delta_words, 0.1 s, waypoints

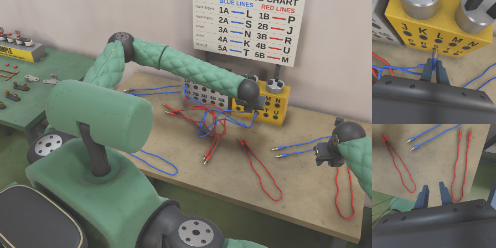R 428 899 852, -1 91 42, 100 0 3, 27. L 247 946 1215, 24 79 57, 92 1 -40, 12. Base. Camera 1076, -2 65 76, 100 3 0

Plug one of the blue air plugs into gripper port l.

R away 1 cw 1 L right 10 down 12 away 20 ccw 1 tipright 1 close 12 B500500500
